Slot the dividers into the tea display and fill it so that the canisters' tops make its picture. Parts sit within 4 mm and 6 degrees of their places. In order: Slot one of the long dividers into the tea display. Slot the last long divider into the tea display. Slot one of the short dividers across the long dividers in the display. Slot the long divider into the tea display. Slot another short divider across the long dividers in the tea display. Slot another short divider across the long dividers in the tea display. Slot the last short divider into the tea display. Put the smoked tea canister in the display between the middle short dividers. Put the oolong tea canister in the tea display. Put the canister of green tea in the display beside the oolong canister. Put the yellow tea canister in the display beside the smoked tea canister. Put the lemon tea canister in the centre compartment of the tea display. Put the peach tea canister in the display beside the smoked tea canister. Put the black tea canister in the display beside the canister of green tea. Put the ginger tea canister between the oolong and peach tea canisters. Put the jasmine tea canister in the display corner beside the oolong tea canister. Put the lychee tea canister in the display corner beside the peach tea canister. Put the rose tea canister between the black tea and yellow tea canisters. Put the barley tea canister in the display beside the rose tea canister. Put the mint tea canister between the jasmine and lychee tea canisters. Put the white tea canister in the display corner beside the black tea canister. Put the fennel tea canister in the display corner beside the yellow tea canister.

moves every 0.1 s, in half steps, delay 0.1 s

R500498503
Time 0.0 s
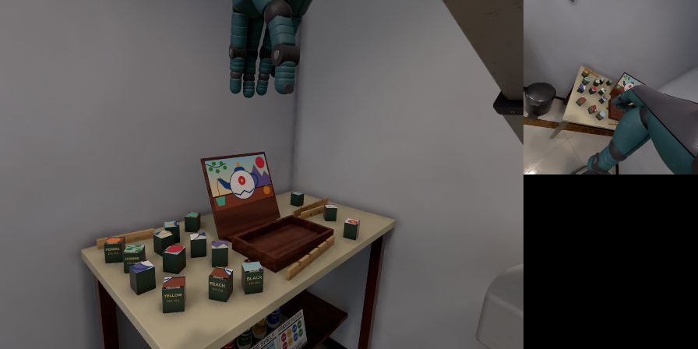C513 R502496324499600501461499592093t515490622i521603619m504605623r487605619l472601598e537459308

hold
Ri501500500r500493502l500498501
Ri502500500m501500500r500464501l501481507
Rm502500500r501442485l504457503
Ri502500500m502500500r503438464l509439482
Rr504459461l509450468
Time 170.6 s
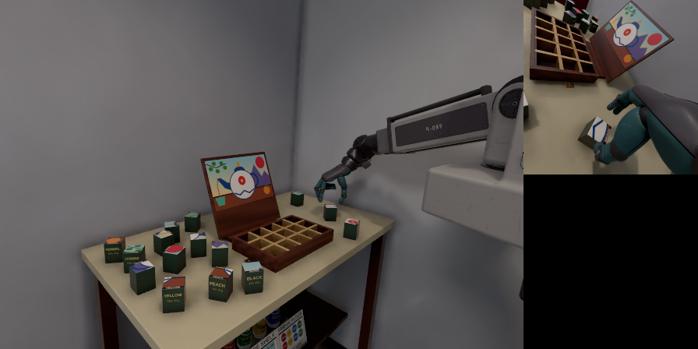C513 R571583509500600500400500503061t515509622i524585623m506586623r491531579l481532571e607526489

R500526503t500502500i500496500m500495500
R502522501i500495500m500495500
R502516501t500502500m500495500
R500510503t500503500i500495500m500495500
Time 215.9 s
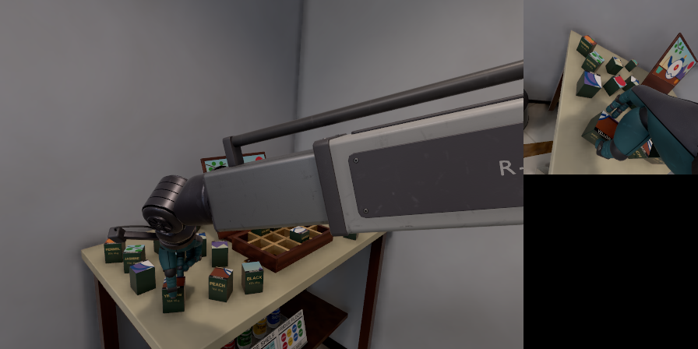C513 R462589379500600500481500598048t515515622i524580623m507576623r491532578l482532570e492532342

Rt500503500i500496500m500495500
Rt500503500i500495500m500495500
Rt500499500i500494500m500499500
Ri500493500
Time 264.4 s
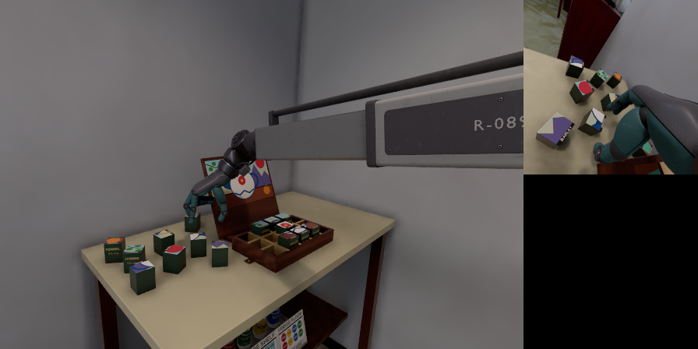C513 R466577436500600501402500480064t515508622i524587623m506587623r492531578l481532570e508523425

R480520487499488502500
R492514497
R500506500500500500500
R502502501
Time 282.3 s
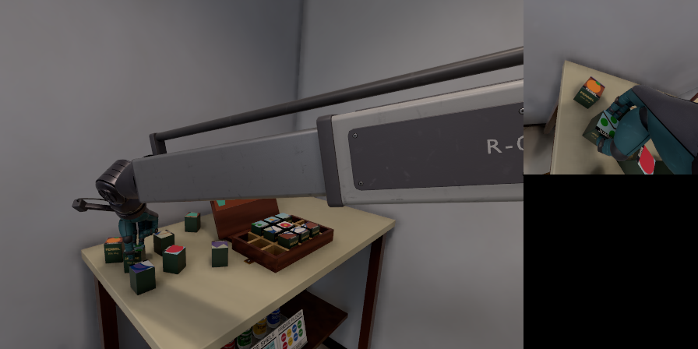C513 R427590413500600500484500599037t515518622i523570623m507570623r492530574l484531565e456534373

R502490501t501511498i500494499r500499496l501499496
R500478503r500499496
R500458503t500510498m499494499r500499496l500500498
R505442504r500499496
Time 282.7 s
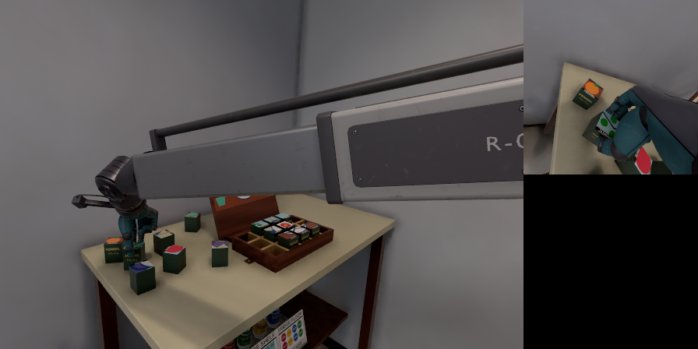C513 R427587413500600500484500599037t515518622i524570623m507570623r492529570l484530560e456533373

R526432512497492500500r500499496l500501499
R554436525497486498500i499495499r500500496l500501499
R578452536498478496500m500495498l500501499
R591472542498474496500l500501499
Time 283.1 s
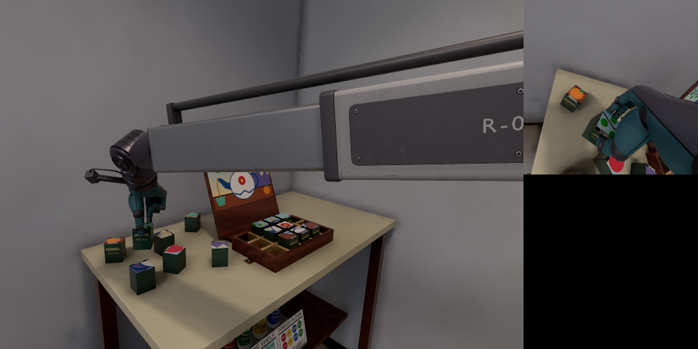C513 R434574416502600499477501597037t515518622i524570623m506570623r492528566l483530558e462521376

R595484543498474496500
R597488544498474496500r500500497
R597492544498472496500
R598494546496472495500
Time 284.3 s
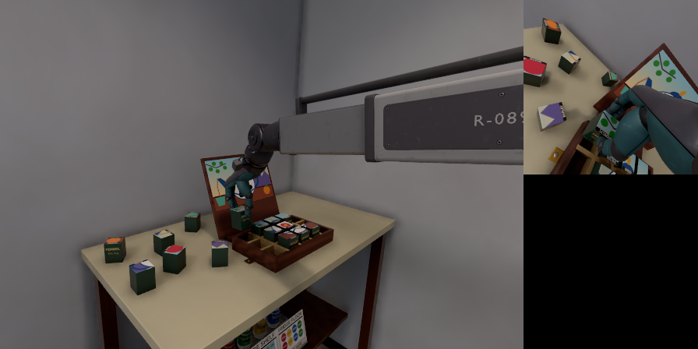C513 R492572442512599500429508570037t515518622i524570623m506570623r492528564l483531556e520516403

R509526504
R503516502
R500506500
R500502500
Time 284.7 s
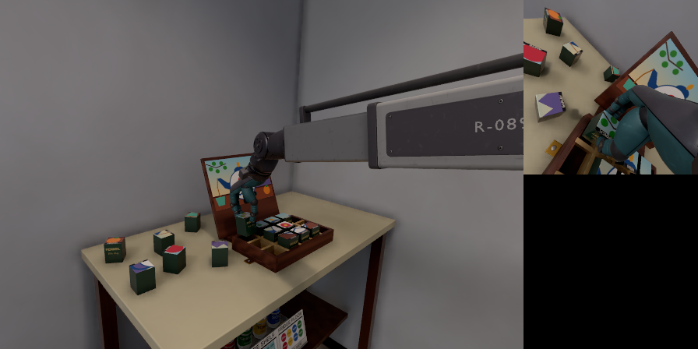C513 R494577443513599501428509569037t515518622i524570623m506570623r492528564l483531556e523520405

hold
R502500501500498500500
R502500501
hold
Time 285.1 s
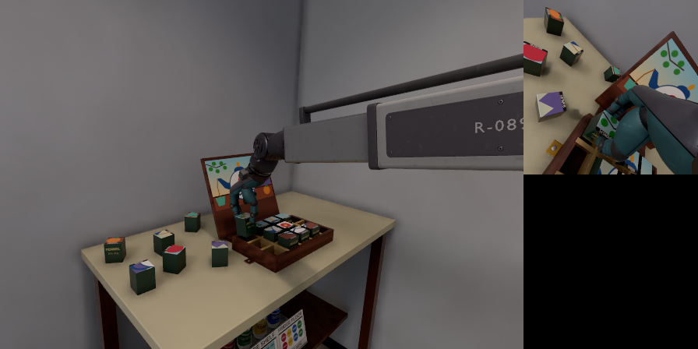C513 R494577443513599501428509569037t515518622i524570623m506570623r492528564l483531556e523521405

hold
R502502501
R503506502503500500500
R508508503504500498500
R508508503
R506508502
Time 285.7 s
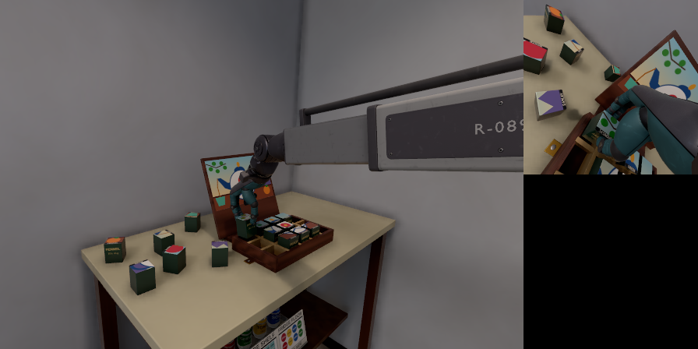C513 R494578443513599503428508569037t515518622i524570623m506570623r492528564l483531556e524522404

R502508501
R497506500
R496506502
R499508502
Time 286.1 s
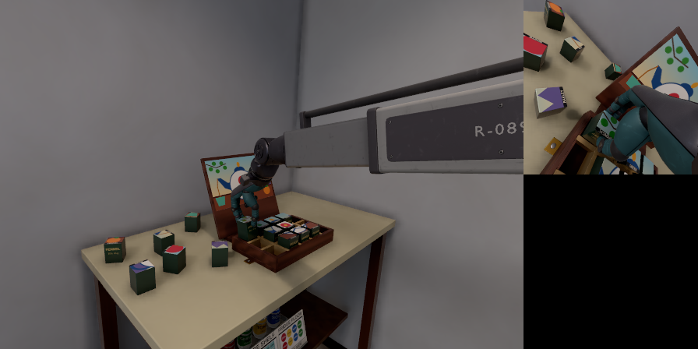C513 R495580443514599503428508569037t515518622i524570623m506570623r492528564l483531556e524523404

R504510501500500503500
R507508500501500506500
R509506502500500510500
R508508503500500513500
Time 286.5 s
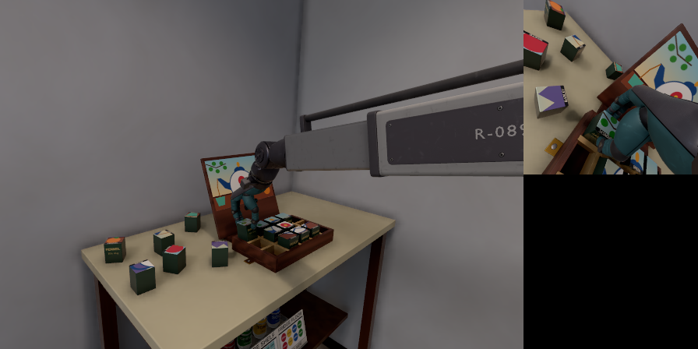C513 R495582443512599503428507569037t515518622i523570623m506570623r492528564l483531556e525525404

R508510503499500512500
R509510502500500510500
R507510500500500510500
R504512501500500507500
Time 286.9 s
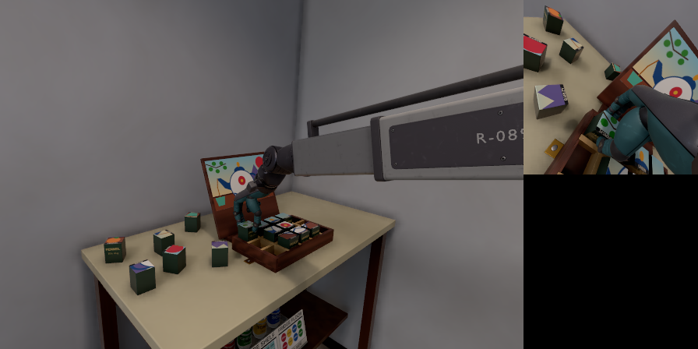C513 R496584443504600503427501569037t515518622i523570623m506570623r492528564l483531556e529528404

R502512501
R500512503
R502510501
hold
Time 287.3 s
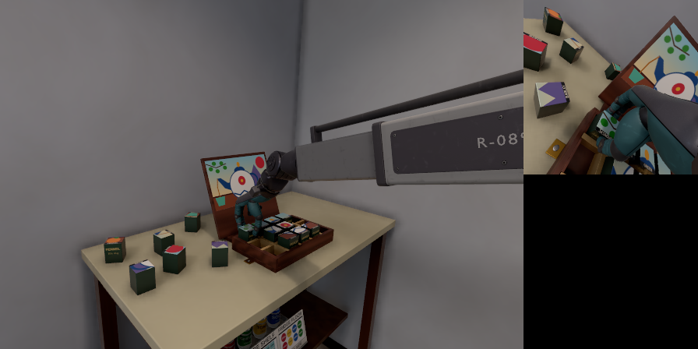C513 R496587443501600503427499569037t515518622i523570623m506570623r492528564l483531556e531531404

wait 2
Rt501507499i500497500m500496499
Rt500502500i500499500m500499500r500500499
Rt500499500i500501500m500501500r500500499
R499502502r499500500
Rt500499500i500501500m500501500r499500500
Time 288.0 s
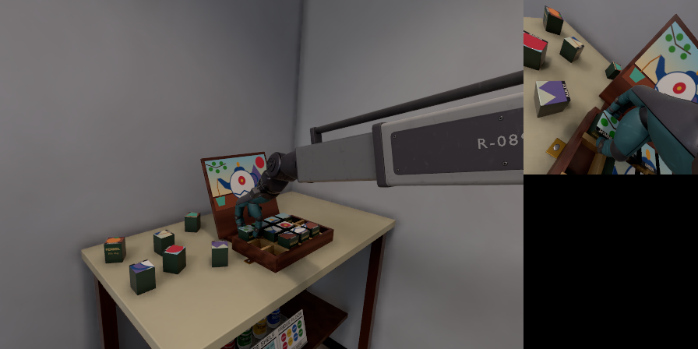C513 R496587443501600503427499569040t515516622i524571623m506571623r492528564l483531556e531531404

Rt500499500i500501500m500501500r500500499
Rt500496500i500503500m500504500r500500499
Rt500495500i500507500m500508500r500500503l500500502
R502500501t500497500i500507500m500508500r500501506l500499506
Rt500501500l500500509
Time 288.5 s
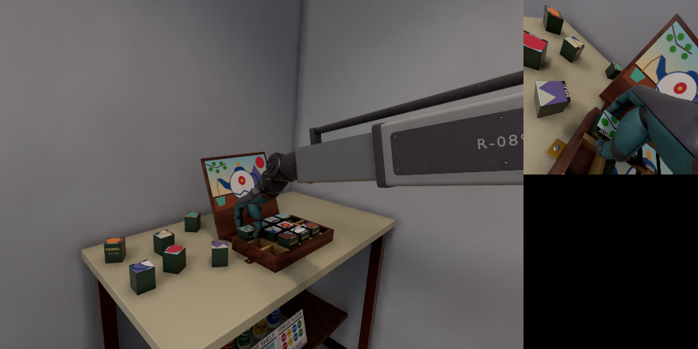C513 R496587443501600503427499569047t515513622i524575623m506575623r492528565l483531557e530531404

Ri500503500r499502509l500501510
R502498501t500503500
R502496501r499502506l500501505
R502494501t500501500
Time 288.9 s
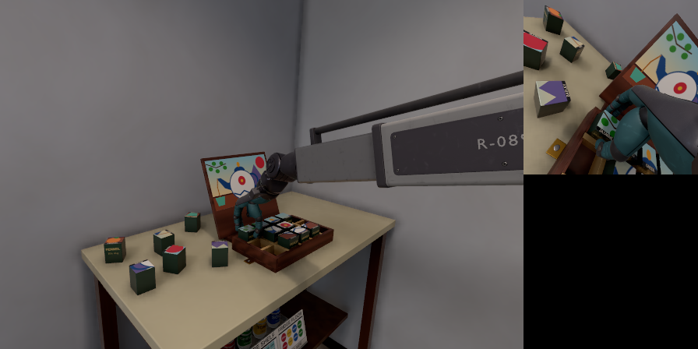C513 R496587443501600503427499569051t515514622i524580623m506580623r492530575l482531567e530531404

R502490501l500501502
R502480501l500501502
R497470498
R482464481500508497500
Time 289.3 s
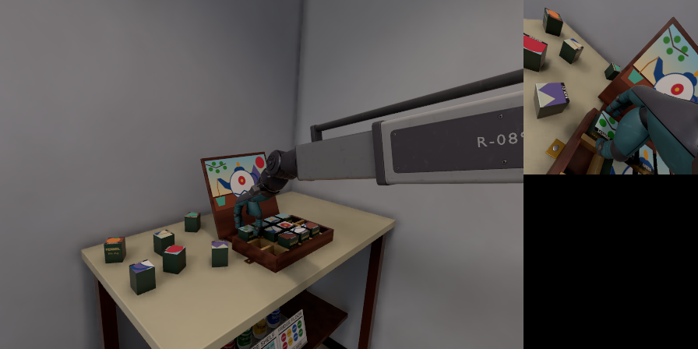C513 R496585443501600503427499569051t515515622i524580623m506580623r491531578l482532570e531529404

R463466460499516494500
R442476437500524493500
R428484422500530490500
R423490416498534489500
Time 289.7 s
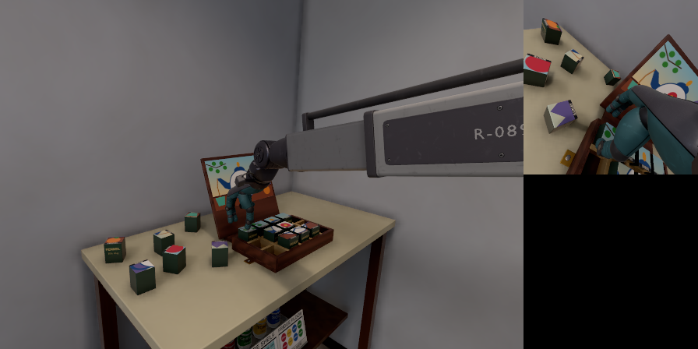C513 R489578435504600503435501576050t515515622i524580623m506580623r491532578l482532570e522523395

R424494418497534490500
R424496418497532490500
R427498421497530490500
R439498432498526493500
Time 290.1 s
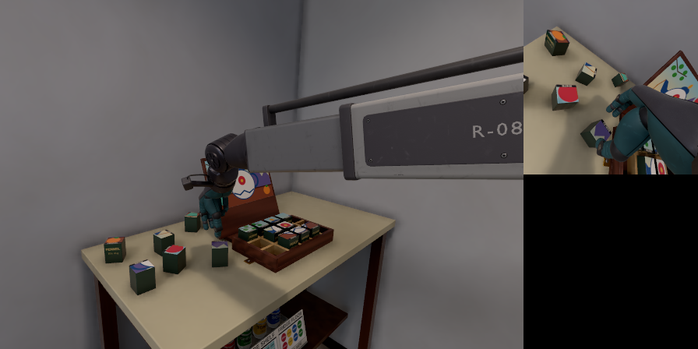C513 R473577417512599499455506589050t515515622i524580623m506580623r491532578l482532570e501521378

R449498445496522495500
R465502464497516498500
R478506479497510498500
R492504491
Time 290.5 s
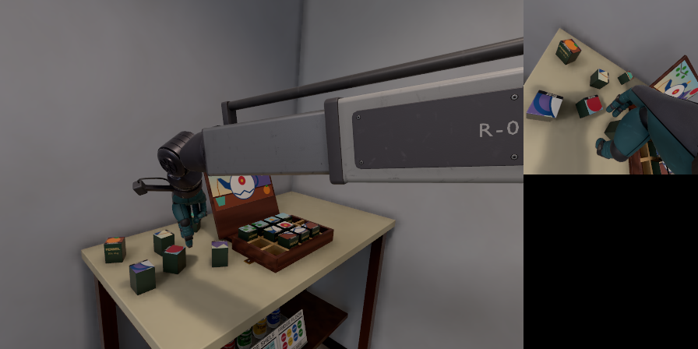C513 R462577405515599496470509595050t515515622i524580623m506580623r491532578l482532570e486520368

hold
R502500501
hold
hold
hold
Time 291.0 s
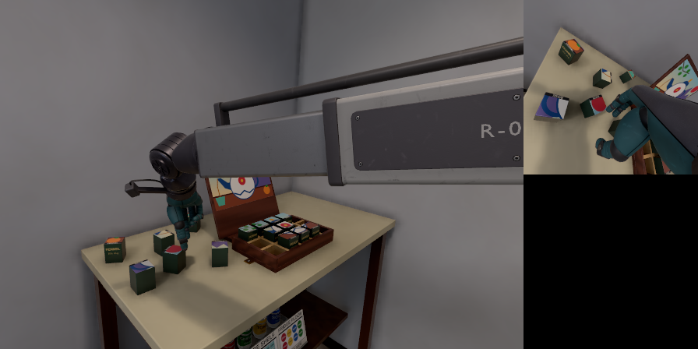C513 R460577404516599494472510595050t515515622i524580623m506580623r491532578l482532570e484521367

B504500500
B514499500
B527499500
B540498500
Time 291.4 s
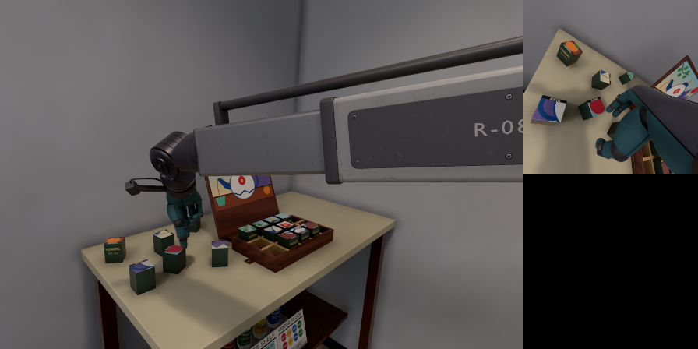C513 R459577406516599495472510595050t515515622i524580623m506580623r491532578l482532570e483521369

B549498500
B556497500
B559497500
B559497500
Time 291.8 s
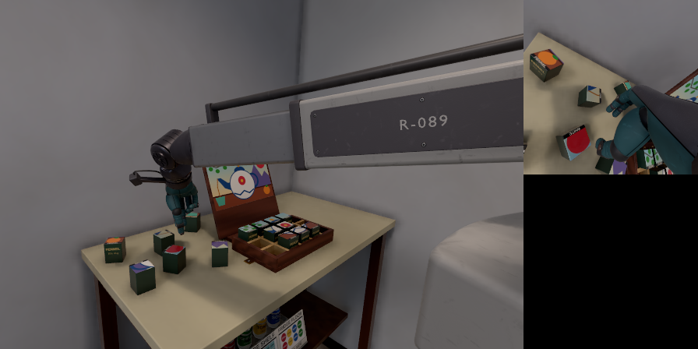C513 R452577427516599495472510595050t515515622i524580623m506580623r491532578l482532570e477521387

B554498500
B547498500
B536499500
B523499500
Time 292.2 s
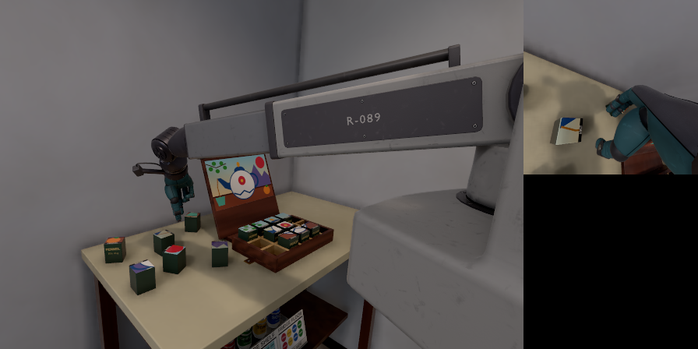C513 R444578447516599494472510595050t515515622i524580623m506580623r491532578l482532570e469521408

hold
hold
hold
hold
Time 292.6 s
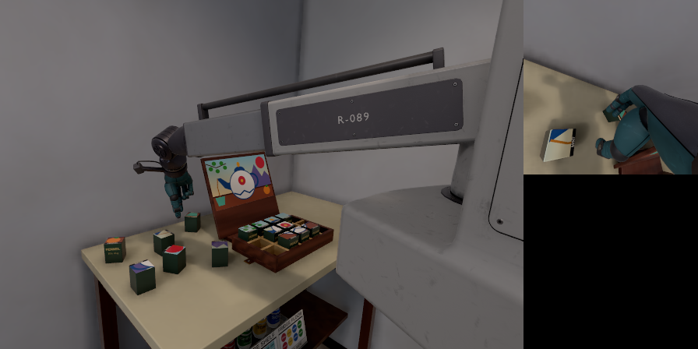C513 R443577450516599494472510595050t515515622i524580623m506580623r491532578l482532570e467521414

hold
R501490506500502500500t500498500i500503500m500502500
R502480511500504497500t500494500i500506500m500506500
R505484531499512494500t500493500i500507500m500507500
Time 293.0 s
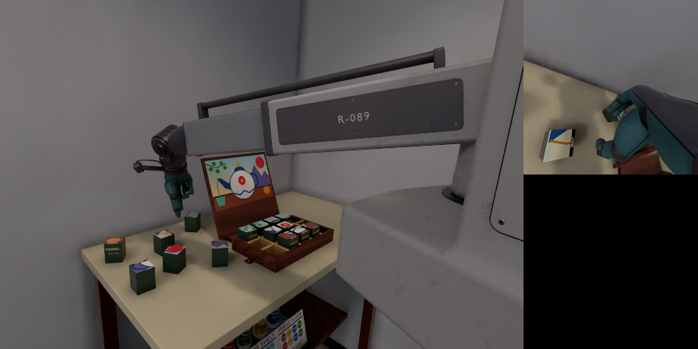C513 R443576451516599494473510596052t515514622i524582623m506581623r491532578l482532570e467520414

R507494555499520492500
R508502573497528488500t500497500
R510504580495532486500
R513506580494530491500
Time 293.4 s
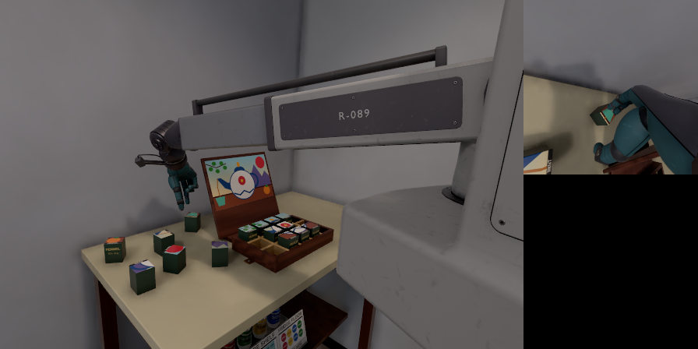C513 R445575462522597489489513598065t515508622i524588623m507587623r491532578l482532570e462518423

R516508569495526496500
R517516545496518502500
R513522522496510505500
R510518510
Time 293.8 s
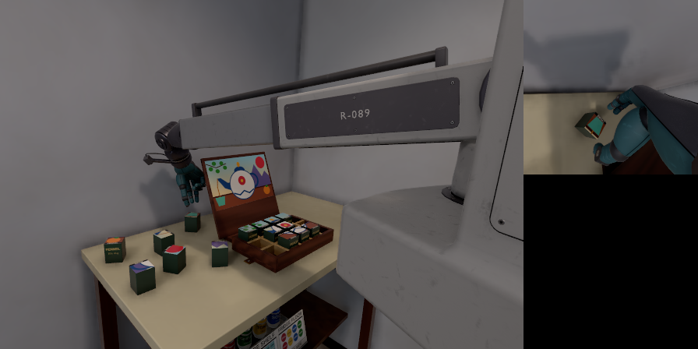C513 R448578474521596482505517598065t515507622i524588623m507588623r491532578l482532570e458520439

R505510504
hold
R500502500
hold
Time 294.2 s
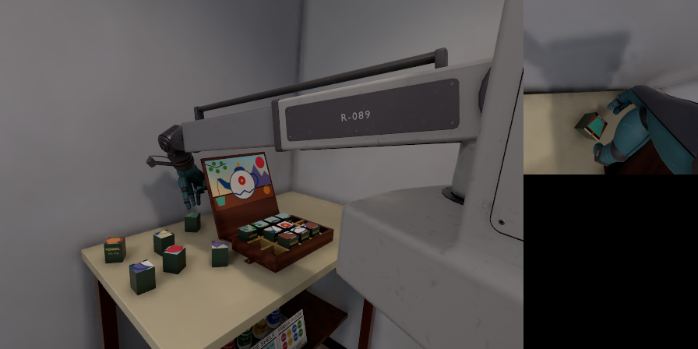C513 R448580475520596481506518598065t515507622i524588623m507588623r491532578l482532570e459522440

hold
R502512501t500501500i500498500m500498500
R503524502500502500500t500504500i500495500m500495500
R503532502i500495500
R502534504t500504500i500495500m500495500
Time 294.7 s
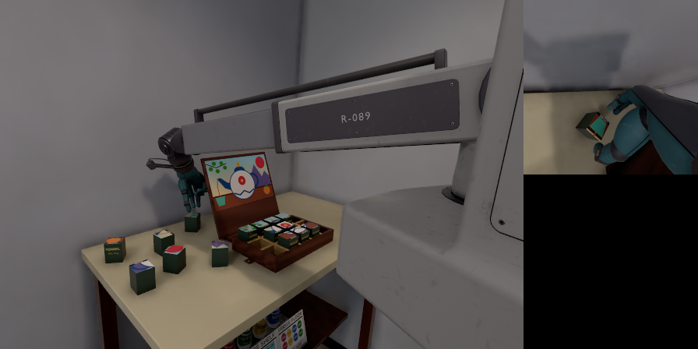C513 R448582475520596481507518598062t515508622i524586623m506586623r491532578l482532570e459525440

R502532501t500503500i500495500m500495500
R502528501i500495500m500495500
R502520501t500503500i500495500m500495500
R502512501t500503500i500495500m500495500
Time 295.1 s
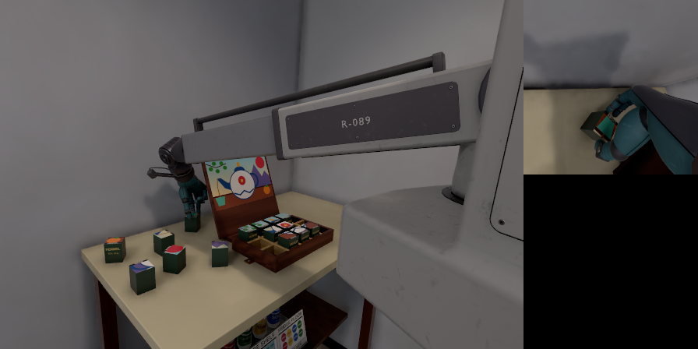C513 R449589475520596481507518598052t515513622i524579623m506580623r491532578l482532570e459530440

R502506501t500504500i500495500m500495500
Rt500504500i500495500m500495500
Ri500495500m500495500
Rt500503500i500495500m500495500
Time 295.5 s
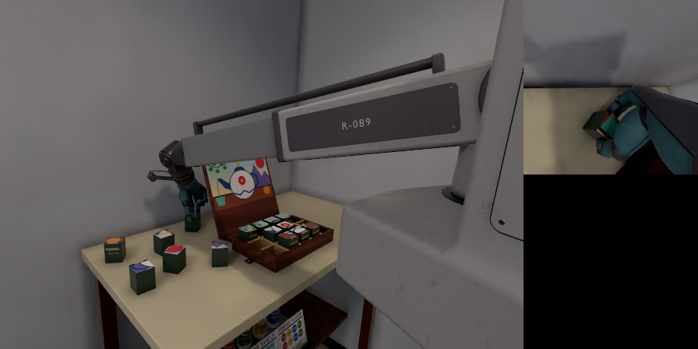C513 R449591475520596481507518598042t515516622i524573623m506574623r491532578l482532570e459532441

Rt500499500i500500499m500495500
Rt500504499i500498499m500499499
Rt501510498i499496499m500498498r500499496l501500498
Rt501515497i499494499m500496498l502499496
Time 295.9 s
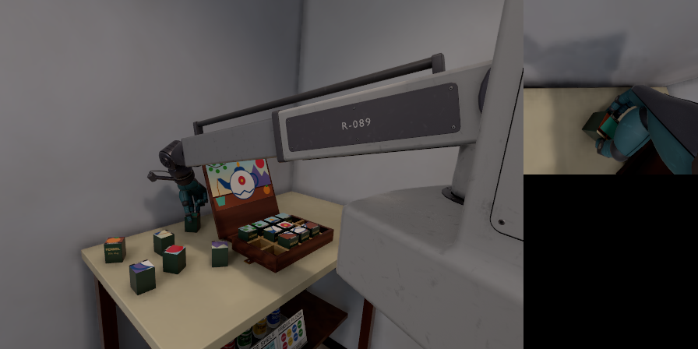C513 R449591475520596481507518598040t515516622i524571622m506571623r491532578l482532570e459532441

Rt501513498i499494500r500499496
Ri499493500m499494499r500499496l502499496
Rr500499496l501499496
Rr500499496
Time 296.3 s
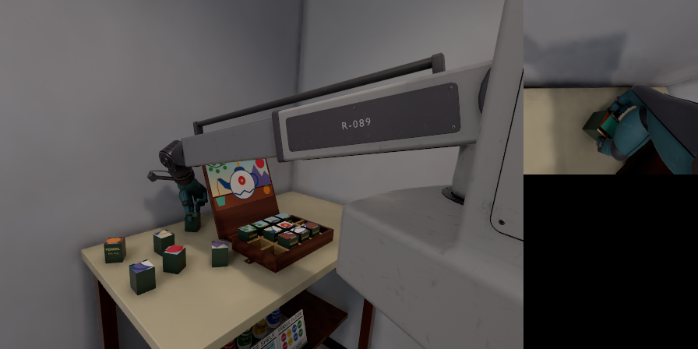C513 R449591475520596481507517598038t515518622i523571623m506571623r491530574l483531565e459532440

Rt501511498r500499496l501500496
R502492501t500510498m500495498r500499496l501500496
R500480497500502500500i500494499r500499496
R494468481500510500500m500496499r500499496l500500497
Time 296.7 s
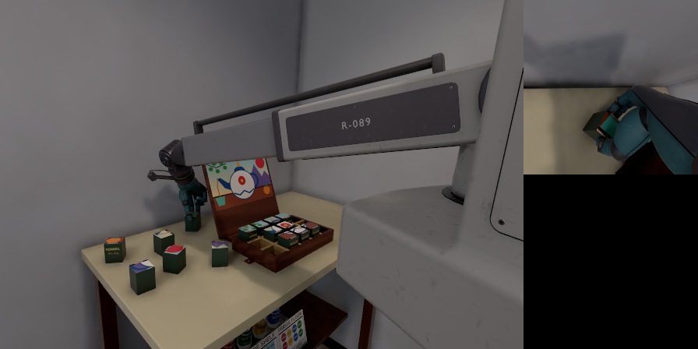C513 R449590475520596481507518598038t515518622i523571623m506571623r492529570l484530560e459532440

R488462459498520499500t501509499r500500496
R482454437497530498500r500500496
R477450420497536498500
R476450415497538498500i499495499r500500497
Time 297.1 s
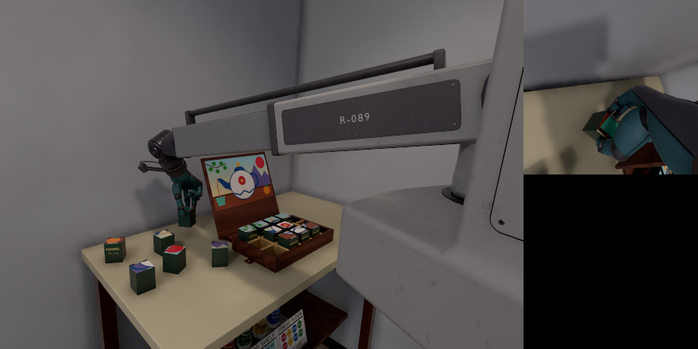C513 R445582465517596478523518596038t515517622i524571623m506571623r492529566l483531557e455525435

R476452415495538496500
R481454418494540498500
R486458425496540499500
R499464432496540499500
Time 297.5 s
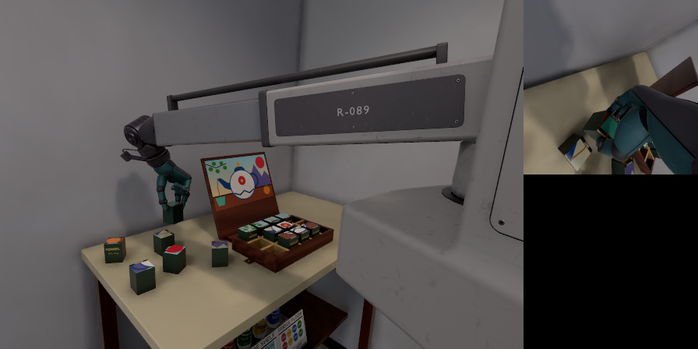C513 R441572447510595471549520585038t515518622i523571623m506571623r492528565l483531557e447516423

R510470440494540498500
R521478451494540498500
R531484458496540499500
R539488464496540499500
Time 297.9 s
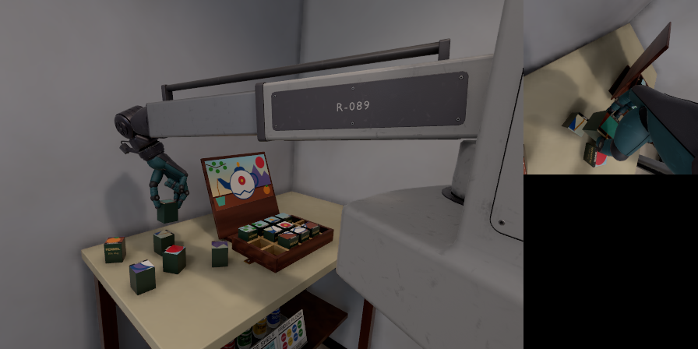C513 R442567435502594467571522567038t515518622i523571623m506571623r492528565l483531557e445511417

R545490469496540499500
R552494477497540500500
R557498480497538500500
R562500484497538500500t500509498
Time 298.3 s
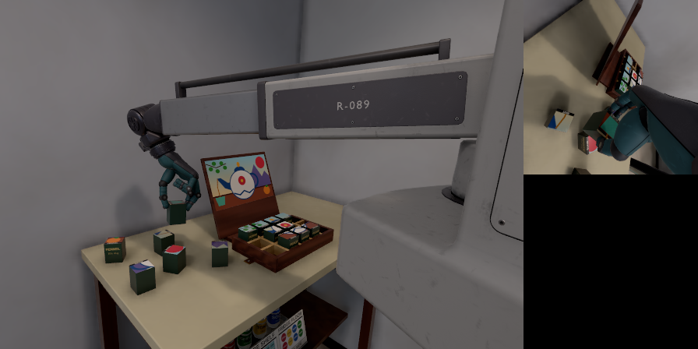C513 R452565428491594467587523544038t515518622i523571623m506571623r492528565l483531557e453509416

R564502488497540500500
R570504490497540500500
R573506492497538500500
R576508495498538499500
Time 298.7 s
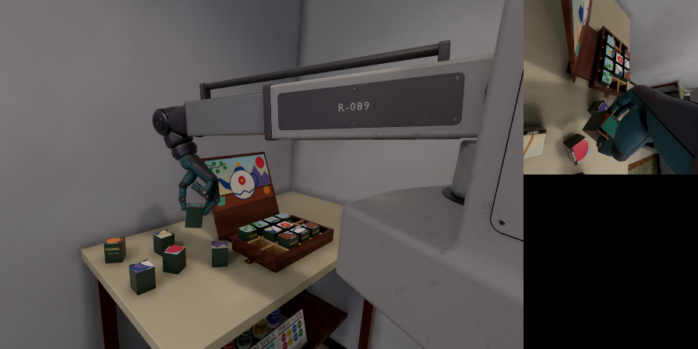C513 R465566425481593469595525517038t515518622i523571623m506571623r492528565l483531557e467509417

R578510499498540499500
R580512500497540500500
R581512498497538500500
R583512499498538499500
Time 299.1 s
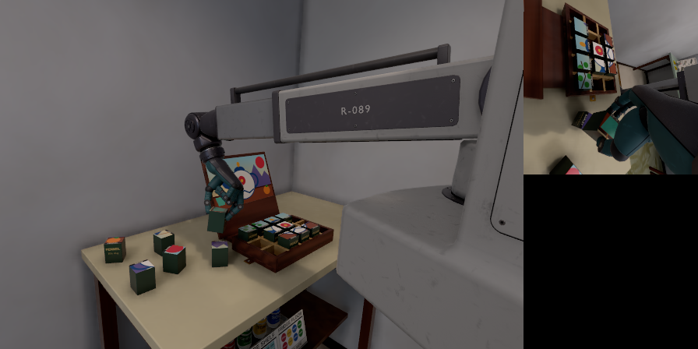C513 R481569424473593475596525489038t515518622i523571623m506571623r492528565l483531557e484511419

R583512499498538499500
R580514500499538502500
R580514500499540502500
R581512498500540500500
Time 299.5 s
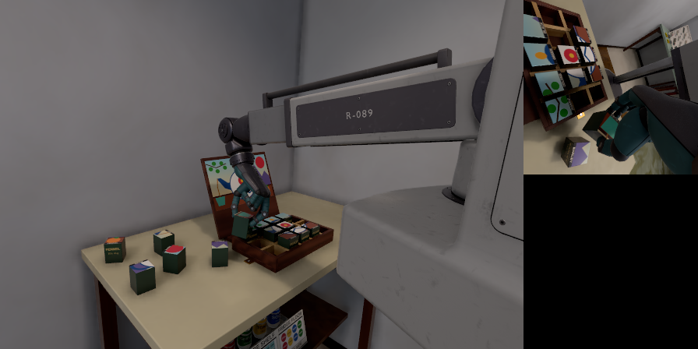C513 R498572424466592483589526463038t515518622i523571623m506571623r492528565l483531557e503513421

R580512500500538500500
R574514501498534499500
R563512499498530499500
R550514500500524500500
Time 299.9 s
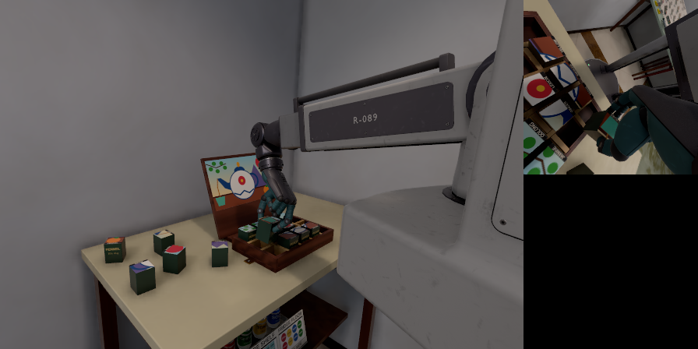C513 R513575424462592492576526440038t515518622i523571623m506571623r492528565l483531557e521515421

R534514501500516500500
R519512502500508500500
R506510502
R502508501
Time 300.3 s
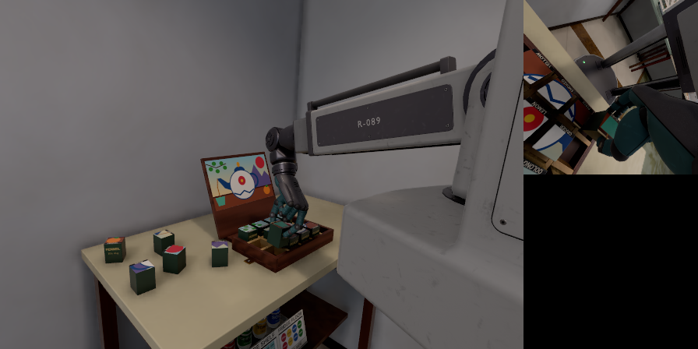C513 R519577424461592496569527433038t515518622i523571623m506571623r492528565l483531557e530518421

hold
R500502503
hold
hold
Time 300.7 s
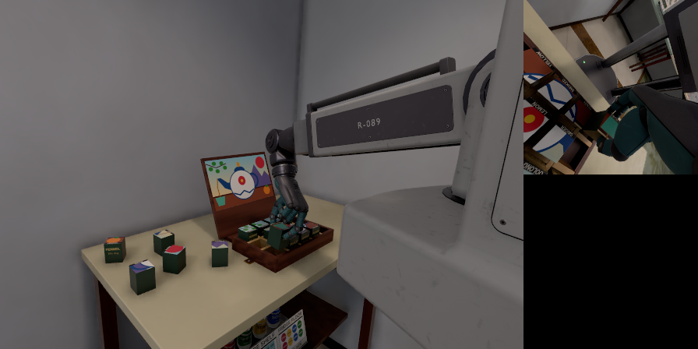C513 R519578424461592496569526433038t515518622i523571623m506571623r492528565l483531557e530519421

hold
R500502500
R497504500500502497500
R492506501500504497500
R492508501500504497500
R494508501501504498500
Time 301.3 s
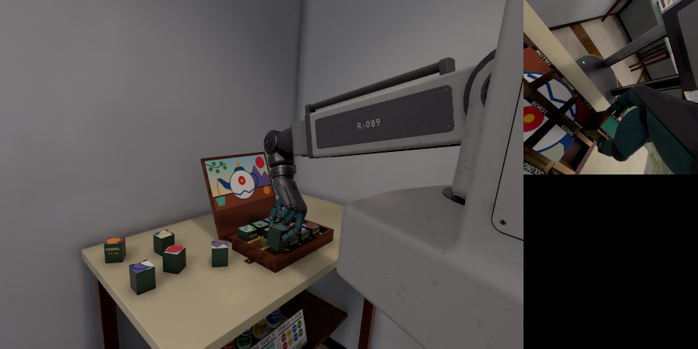C513 R518579423462593497569525432038t515518622i523571623m506571623r492528565l483531557e529519421

R496508502t500508499
R500506503
R504504501
R506506502
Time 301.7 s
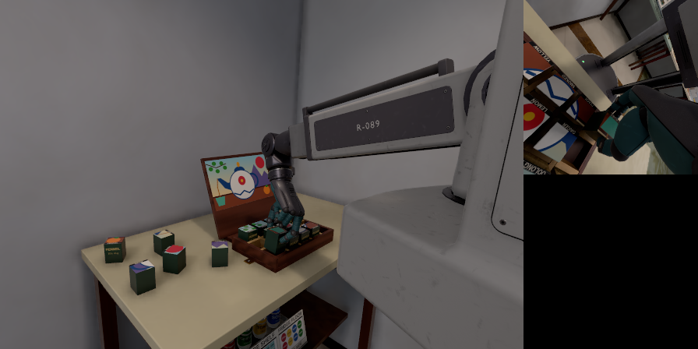C513 R517581424463593498568525431039t514517622i523571623m506571623r492528565l483531557e528521421

R503508502
R499510502500500497500
R494510501499500494500
R493510502500500490500
